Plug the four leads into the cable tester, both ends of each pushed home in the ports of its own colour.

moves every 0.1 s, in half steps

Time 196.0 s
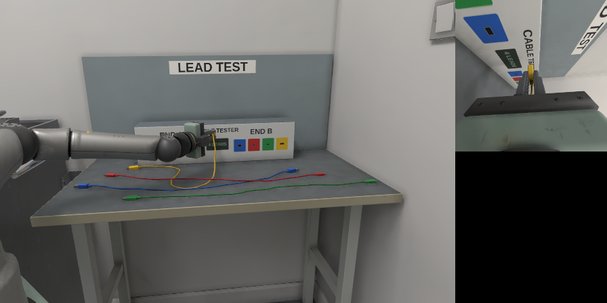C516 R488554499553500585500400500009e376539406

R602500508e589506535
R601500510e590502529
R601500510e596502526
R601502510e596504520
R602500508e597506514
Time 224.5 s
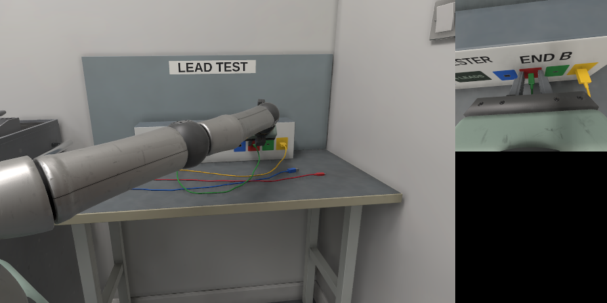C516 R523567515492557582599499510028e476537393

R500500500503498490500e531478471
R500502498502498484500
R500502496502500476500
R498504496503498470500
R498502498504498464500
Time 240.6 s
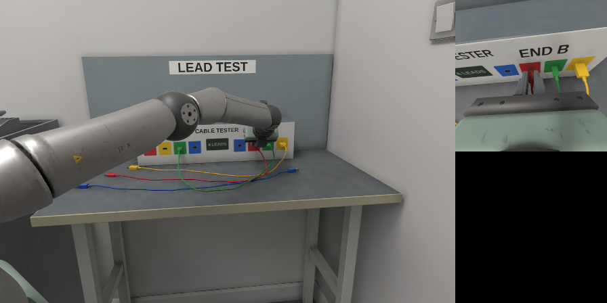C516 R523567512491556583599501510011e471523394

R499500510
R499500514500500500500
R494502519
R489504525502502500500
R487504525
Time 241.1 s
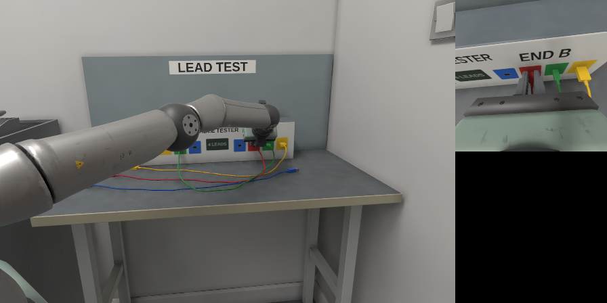C516 R523568514492556582600501509011e472529395

R485506529
R485506529
hold
R502506504500500500500e496490502 B500500500
Re496488502
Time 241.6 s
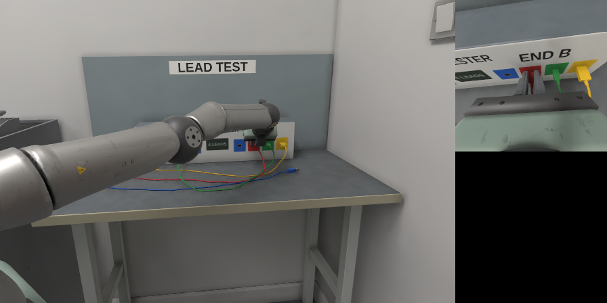C516 R523567514491558581599502510011e473534395

R499506506
hold
hold
R498504504
R498504502
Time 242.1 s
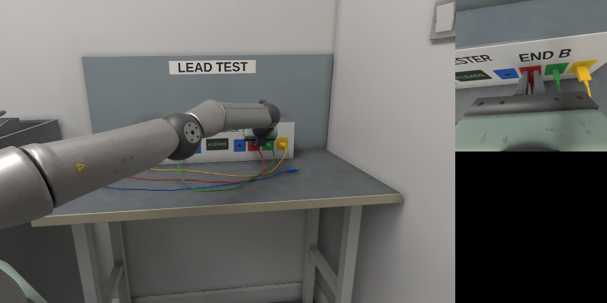C516 R523568514491557581600502510011e472532396

R498504500500500500516
hold
hold
hold
hold
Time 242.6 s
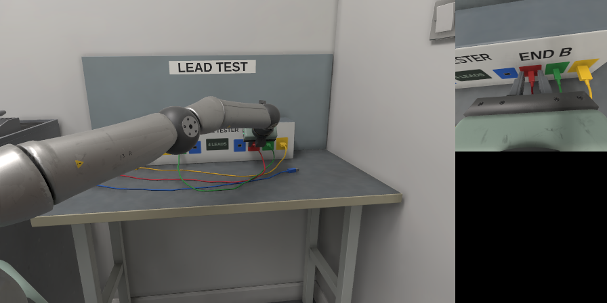C516 R523568514491557581600502510027e472530396

R500492496
R501482490
R506468479500504500500
R511458467498510500500e484400480
R518462464498518500500
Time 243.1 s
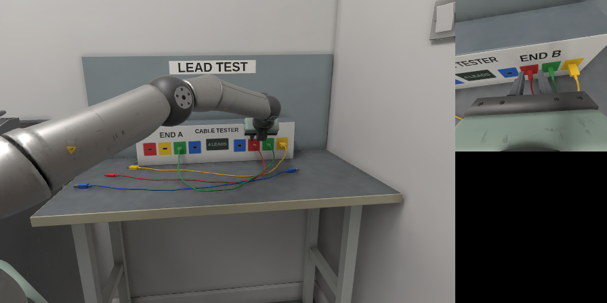C516 R524562509494557582600502506027e469515394

R526482466498528500500
R529496471498534500500
R529496471498534498500
R531500469496534498500
R529500471498534500500
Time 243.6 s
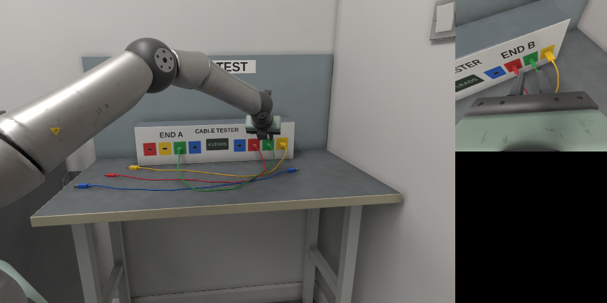C516 R533559500522559578596501473027e462498390

R531498471498534502500
R529500471498534502500
R529502473498534500500
R529504473496534500500
R529510475496534500500
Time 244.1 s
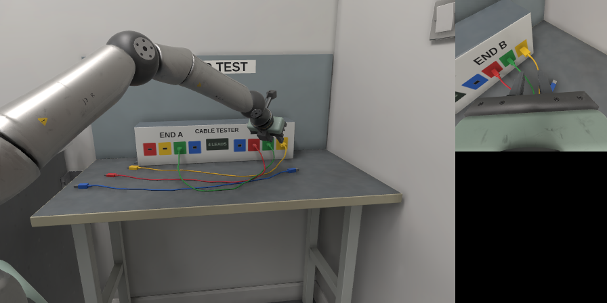C516 R541560492545561565582501443027e453495393

R526514477498534500500
R528520477498534500500
R526522479498534502500
R526526481500534502500
R526528483500534500500
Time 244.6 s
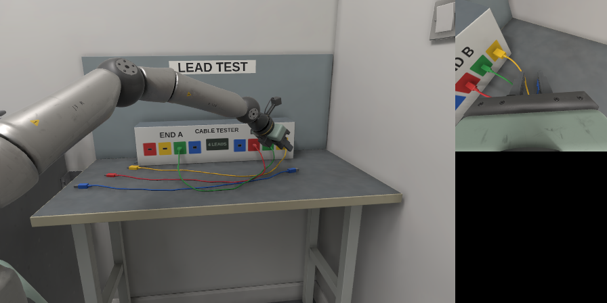C516 R549565485563562547560501420027e442506404

R523532486498532500500
R519532492498528500504
R515526493500522500500
R509518495500514500500
R502508496500508500500
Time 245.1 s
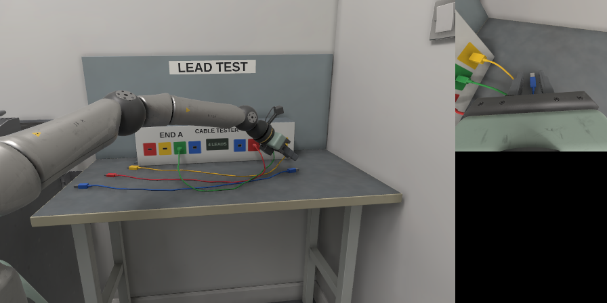C516 R553572483571563533542500409031e440523409

hold
hold
R502512500
R502526500
R504538502500498502500
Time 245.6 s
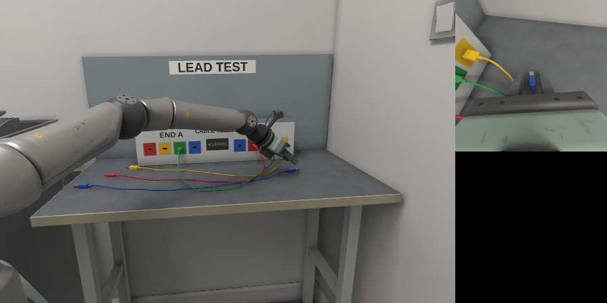C516 R553575483571563532542500409031e440525410

R502542500
R502536498
R500524500
hold
R500504500
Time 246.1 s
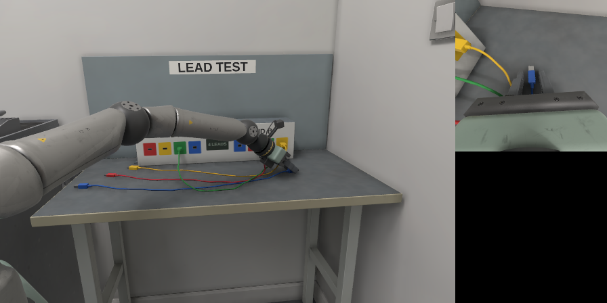C516 R553583483570563533542500409031e441529410

R500500500502500500469
hold
R500500500500500500500
hold
hold
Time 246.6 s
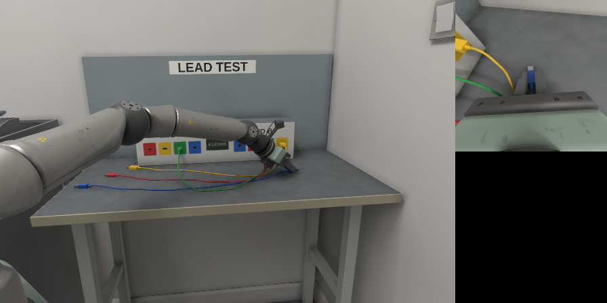C516 R553583483570563533542500409013e441529410

hold
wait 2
R500486500e494498499
R498470500500498500500
R492446499500494500500
R488430501500488500500
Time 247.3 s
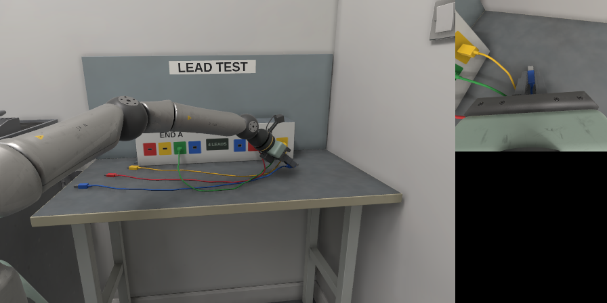C516 R552576483570563535544500410013e440524410

R476434502500476500500
R466452503500468502500
R460462502500464502500
R459472506500462500500
R459480510500462500500e535428449
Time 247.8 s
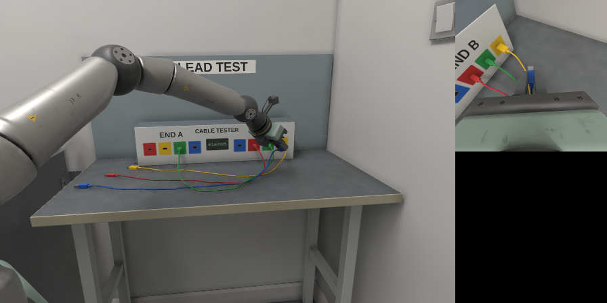C516 R543563484556563553568501427013e443498399

R456488514500462500500e541448454
R456496520500462500500e547462454
R456502522500462500500e548476461
R456508522500462500500e543488470
R456508522500462500500e539496476
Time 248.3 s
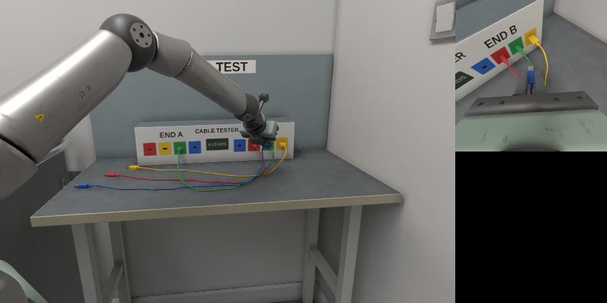C516 R531562490534563570590501456013e454488388

R456508522500464500500
R456510522500464500500
R454512521500462500500
R456510520500462500500
R456510522500464502500
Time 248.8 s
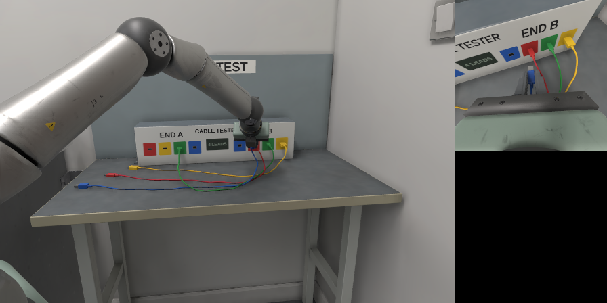C516 R518565496508563578599500490013e462491386

R457510524500466502500
R464514537500474500500
R475512546500484500500
R484512543500492500500
R495506530
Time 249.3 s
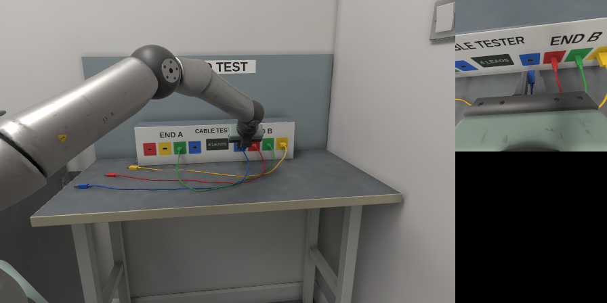C516 R510568506491563577599501511013e464502392

R498502516502500500500
hold
hold
R500500504
R499500510
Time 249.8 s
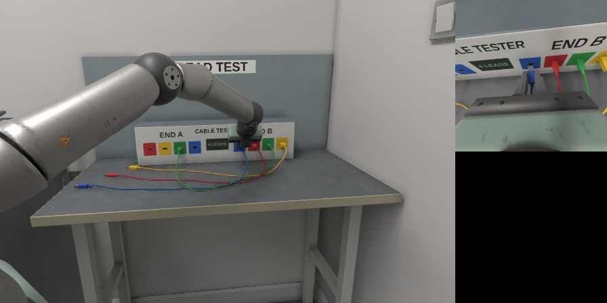C516 R510568508491562578599501511013e464505393

R499500512
R499500510
R501500512500502500500
R498500518
R494502523
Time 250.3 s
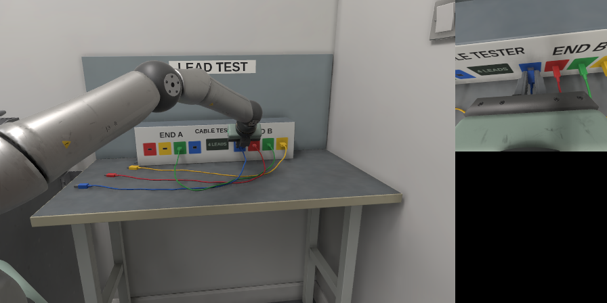C516 R509568511491563577599501511013e463509395

R491504525
R487504527
R485506529
hold
hold
hold
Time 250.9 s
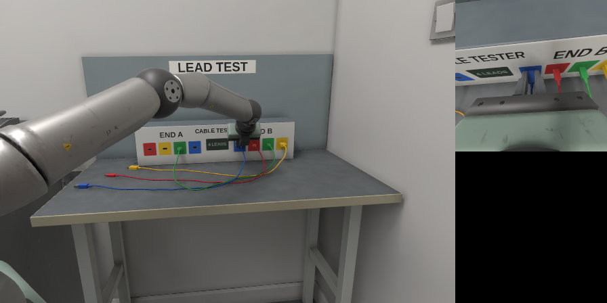C516 R509568513491564577599501511013e463512396

R495504514502500500500
R500500502500500500500
R500500502
R500500502500500500515
hold
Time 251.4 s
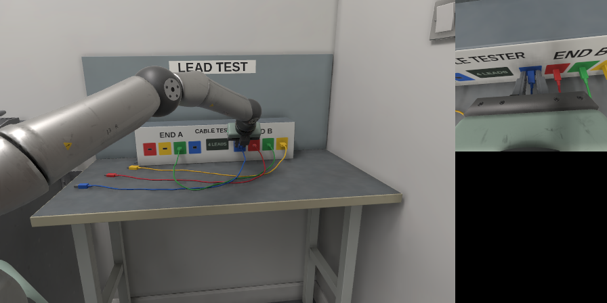C516 R509568513491564576599500511028e463511396

hold
R500500500
R500498498
R501490494
R499478486
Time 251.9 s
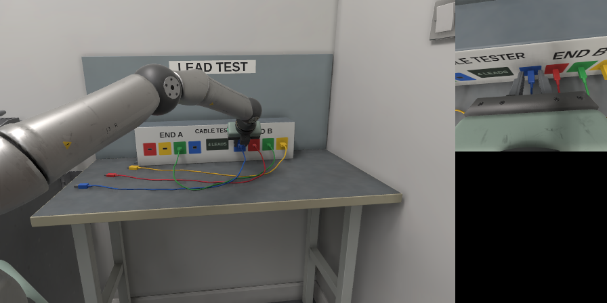C516 R509567512491564576599501511028e463510396

R489464471498498500500
R472454459496496500500
R442464460490490499500e460426480
R415482463484486496500
R403492466482484496500
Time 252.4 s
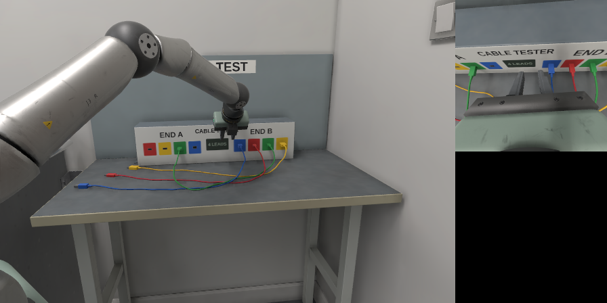C516 R494558502487570570598500519028e455491390

R401492464484484496500
R401496466482484496500
R401496468482484496500
R402504474484484494500
R400512478484484494500
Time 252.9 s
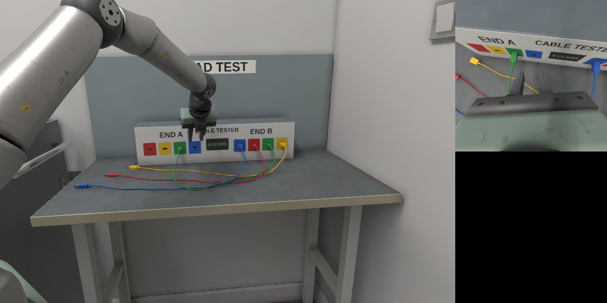C516 R467558493480580556594500533028e440478386

R399522486482486494500e443488506
R404532492484486494500e444500514
R408542499486486495500
R413548503486486495503
R423546508488488495500
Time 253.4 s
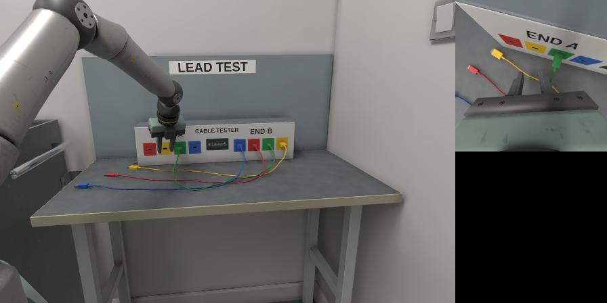C516 R441569493479588541589500546031e426479390

R437542512490490495500
R457532510492494495500
R475520508496496498500
R490510501
hold
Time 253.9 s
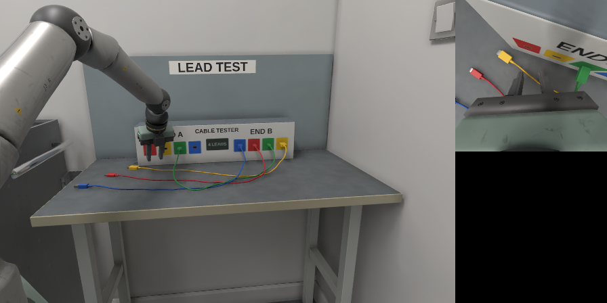C516 R432575494479591536587500550031e421483395

hold
hold
R502510500
R502522502
R500534502
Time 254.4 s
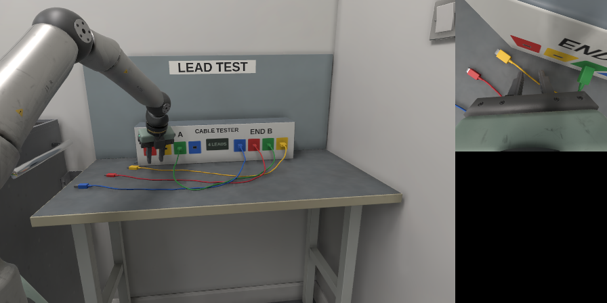C516 R432578495479591537587500550031e421484395

R500540500
R502534500
R502522500
R500510500
hold
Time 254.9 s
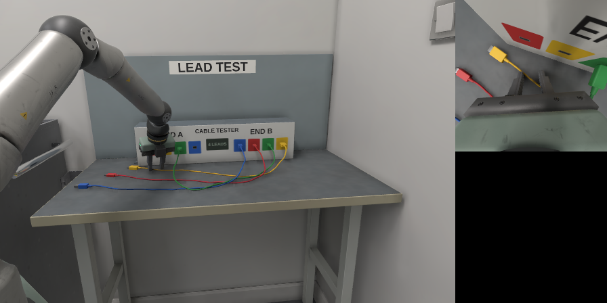C516 R432584495479591537587500550031e422487397

R498504500500500500475
hold
hold
R504504502500500500497
hold
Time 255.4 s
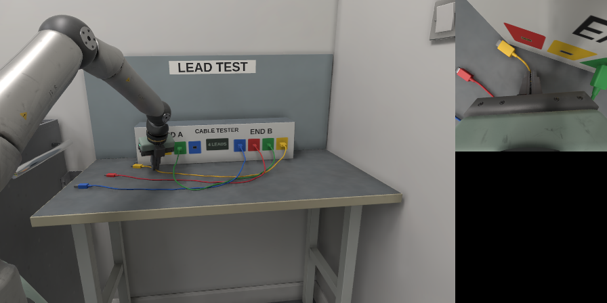C516 R432584495479591537587500550001e422487397

R504504502500500500505
hold
hold
R500500500500500500500
hold
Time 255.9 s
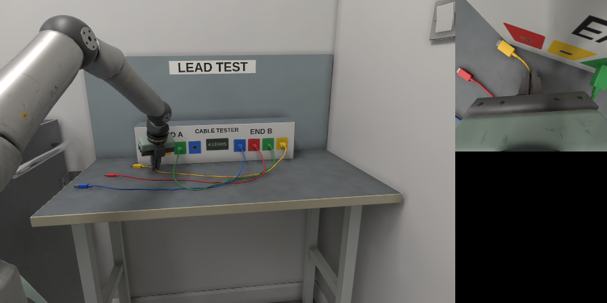C516 R432584495478591536586501550003e423487397

hold
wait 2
R502500496500496500500
R505498490500490500500
R508496479500484500500
R511494471500478498500
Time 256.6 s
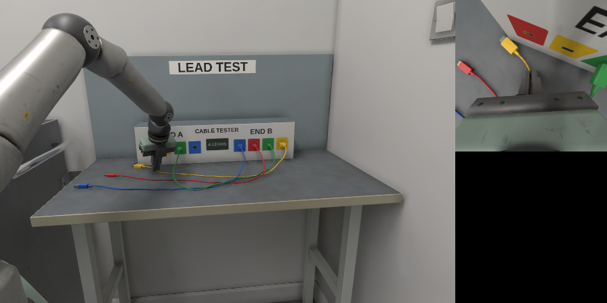C516 R433584492476591535583501556003e425486396

R516494463500470500500
R518498458500468500500
R518504460500470500500
R511506467500474500500
R510506477500482500500
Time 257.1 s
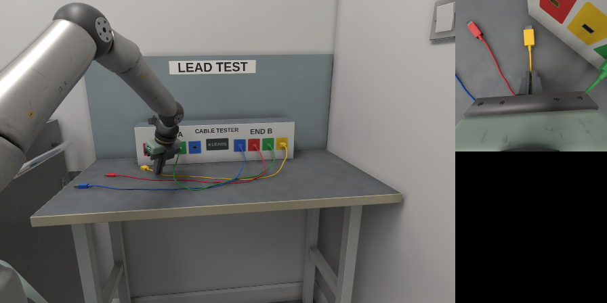C516 R437584482468591527564500577003e433483392

R506504484500490500500
R503502494
hold
hold
R502502498500500500520
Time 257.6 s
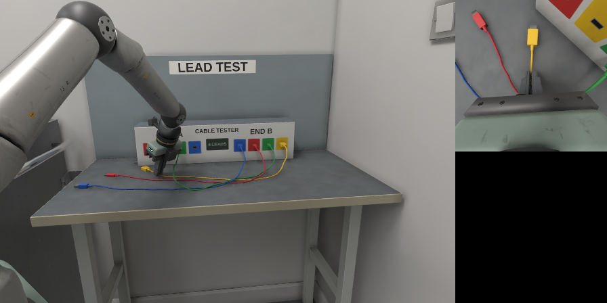C516 R438584480466590526560500580003e434483392

hold
hold
R498502500
R498494500498500500500
R498482500
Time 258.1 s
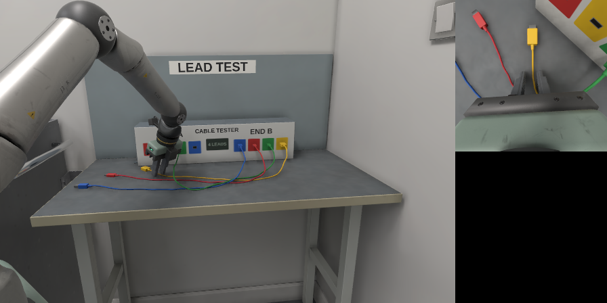C516 R438583480466591526561500580023e434482392

R487464511500498500500
R469452525500496500500
R452458537500492500513
R439474546500490500500
R443488545498492500500e469528527
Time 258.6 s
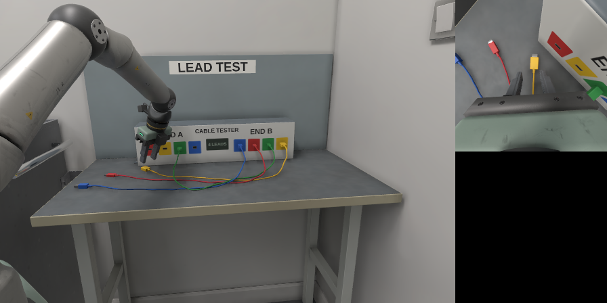C516 R426574489465591523555500583036e429483394

R461494530500494500500e476522520
R480496516
hold
hold
hold
R500502502500504500500
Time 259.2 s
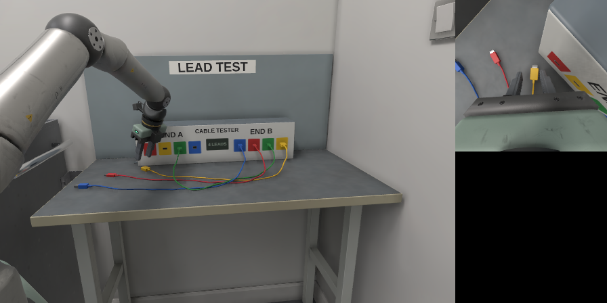C516 R423573492464591523554500584036e426486396

R499506506500510500500
R499516510500518500500
R501526510500524500500
R499536508500516500500
R500542504500506500500
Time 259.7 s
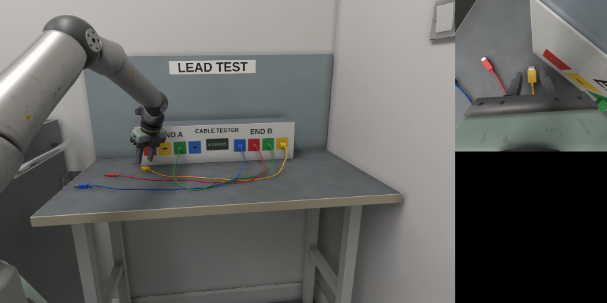C516 R423578494468591528566500575036e424488397

R500536500
R500522498
R500510500
hold
hold
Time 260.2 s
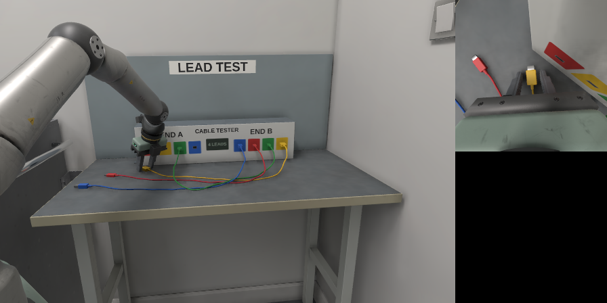C516 R423584494468591528566500575036e425490399

R500500500500500500463
hold
hold
hold
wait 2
R500488500
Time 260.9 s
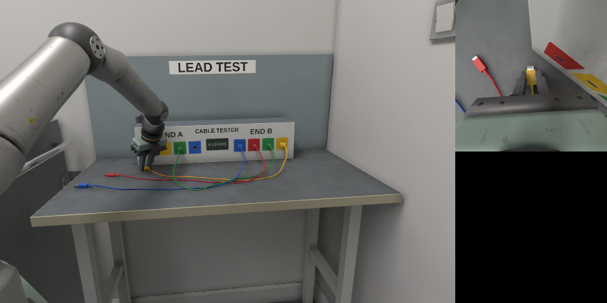C516 R423584494468591528566500575019e425490399

R500474500
R504456500500504500500
R510444499500510500500
R516452498500520500500
R524472498500530500500
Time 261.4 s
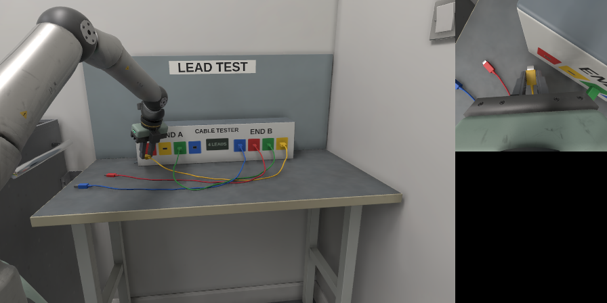C516 R426572494472591531575500567019e424484395

R528486499500532500500
R528490497500532500500
R528492497500534500500
R528490497500534500500
R531490495500534500500e479488492
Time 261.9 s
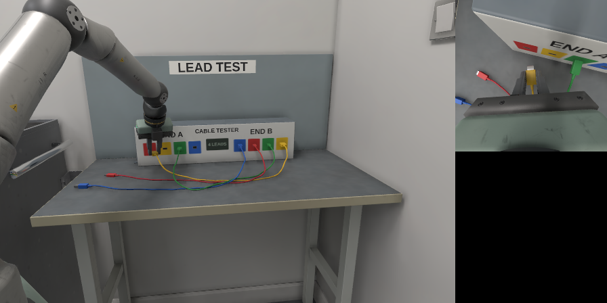C516 R434569493483591539592500539019e421479391

R530492497500532500500
R528494499500532500500
R528494505500532498500
R516500522500524498500
R506506537500514500500
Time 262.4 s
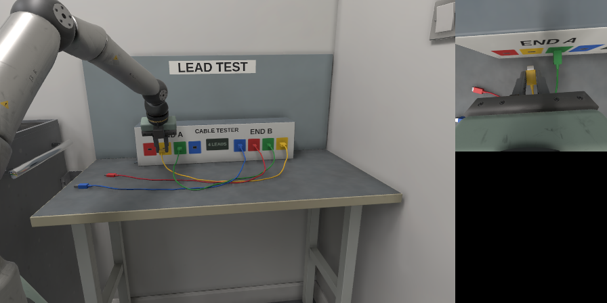C516 R440568496494591542599500513019e416479392

R502508536
R497506526
R499502512500500500500
R500502504
hold
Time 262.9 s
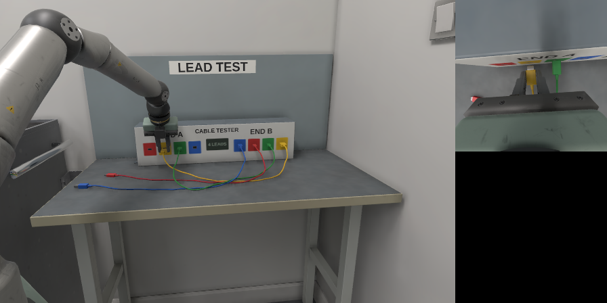C516 R440569501495591542599500512019e416485396

hold
R500498504500502500500
R499498508
R497500512
R499500514
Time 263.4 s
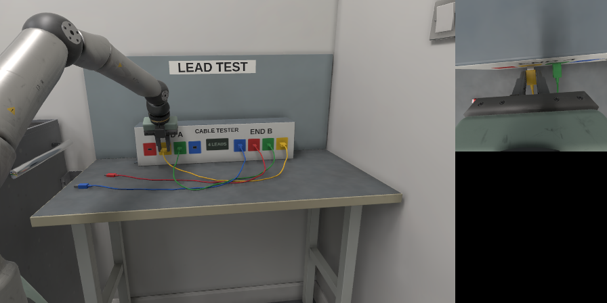C516 R440569503495591542599500511019e415486397

R496500516
R496502520
R493504525
R492504523
R491504525
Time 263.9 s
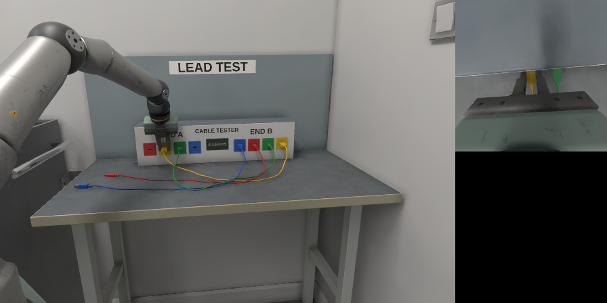C516 R440569505495592540599500511019e416490399

hold
hold
R497502514504500500500
R500500504502500500500
R500500502500500500500
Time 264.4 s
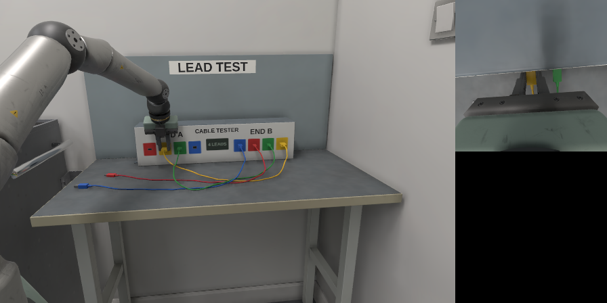C516 R440569505495592539599500511019e415489399

R500500502500500500515
hold
hold
hold
R500498498
R501490494
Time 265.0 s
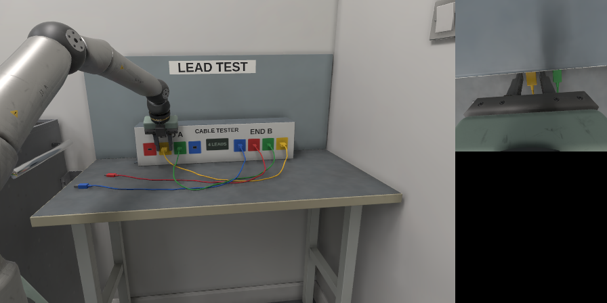C516 R440569505495592539599500511034e415489399

R499478486
R495466473500494500500
R487460465500486500500
R477478468500476500500
R466500476500468500500e502482484
